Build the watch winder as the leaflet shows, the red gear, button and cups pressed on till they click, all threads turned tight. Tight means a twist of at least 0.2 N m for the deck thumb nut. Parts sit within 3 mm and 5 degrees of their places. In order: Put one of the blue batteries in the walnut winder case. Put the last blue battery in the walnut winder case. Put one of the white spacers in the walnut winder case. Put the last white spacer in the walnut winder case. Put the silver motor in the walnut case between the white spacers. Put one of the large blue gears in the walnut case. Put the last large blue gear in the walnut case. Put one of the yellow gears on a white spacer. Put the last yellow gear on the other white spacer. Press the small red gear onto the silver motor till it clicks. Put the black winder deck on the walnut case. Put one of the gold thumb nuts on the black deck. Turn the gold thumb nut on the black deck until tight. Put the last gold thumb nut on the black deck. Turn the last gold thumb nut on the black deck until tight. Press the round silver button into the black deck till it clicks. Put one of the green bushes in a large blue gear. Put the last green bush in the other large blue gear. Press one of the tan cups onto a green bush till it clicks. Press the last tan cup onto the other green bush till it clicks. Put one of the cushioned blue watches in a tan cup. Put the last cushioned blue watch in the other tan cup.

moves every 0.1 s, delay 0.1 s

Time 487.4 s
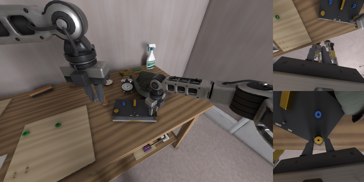C540 R527619341499600500566500575033e580547295 L469560309500600500599500489020e399509289 E506540

R500500501500439500500
R500500500500440500500
R500500500501440500500e500496501
R500500500501439500500
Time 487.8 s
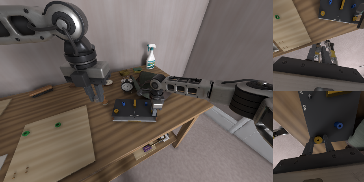C540 R527619341500600500483500599033e580546296 L469560309500600500599500489020e399509289 E506540

R500500500500439500500
R500500500500440500500
R500500500500440500500e499496501
R500500500500439500500
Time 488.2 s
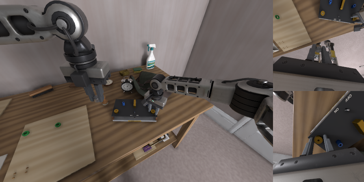C540 R527619341500600500412500548033e580546296 L469560309500600500599500489020e399509289 E506540

R500500500500443500500
R500501500500464500500
R500501500500487500466
hold
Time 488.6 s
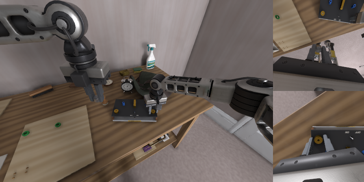C540 R527619341500600500403500475033e579545296 L469560309500600500599500489020e399509289 E506540

hold
hold
R500500500500504500500
R500500500500525500500
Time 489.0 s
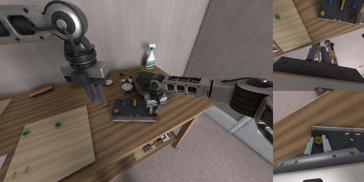C540 R527619341500600500404500474025e579545296 L469560309500600500599500489020e399509289 E506540

R500500500500547500500e502498499
R500500500500558500500
R500500500500560500500
R500500500500561500500e500501500
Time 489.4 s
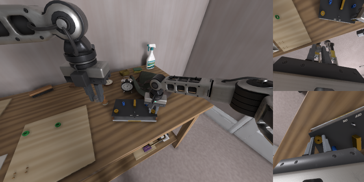C540 R527619341500600500405500530024e580545296 L469560309500600500599500489020e399509289 E506540

R500500500500561500500
R500500500500561500500
R499500500500561500500e499502500
R499500500500561500500
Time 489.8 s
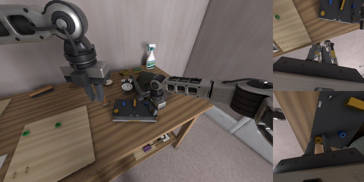C540 R527619341500600500464500593024e580546296 L469560309500600500599500489020e399509289 E506540

R499500500500560500500
R499500500500560500500e500500500
R499500500500561500500
R499500500499561500500
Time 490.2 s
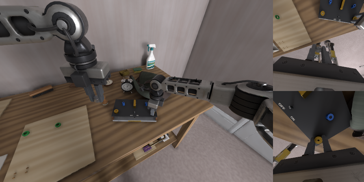C540 R527619341500600500551500586024e580547295 L469561309500600500599500489020e399509289 E506540

R500500501500561500500e499502500
R500500501500561500500
R500500501500561500500
R500499501500561500500e499503500
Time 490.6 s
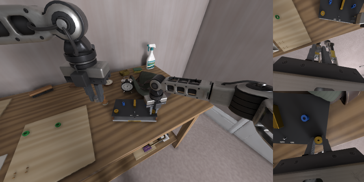C540 R527619341500600500599500514024e580548295 L469560309500600500599500489020e399509289 E506540

R500499501500560500500
R500499501500560500500e501500499
R500499501500561500500
R500499501500561500500
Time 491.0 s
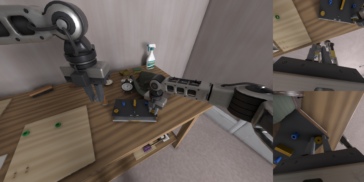C540 R527620341500600500573500432024e580549295 L469560309500600500599500489020e399509289 E506540

R500499500500561500500e501503499
R500499500500561500500
R500499500500557500500
R500499500500536500500
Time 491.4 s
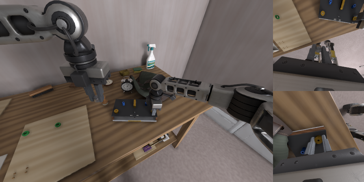C540 R527619341500600500492500400024e580550295 L469560309500600500599500489020e399509289 E506540

hold
R500499500500502500500
hold
hold
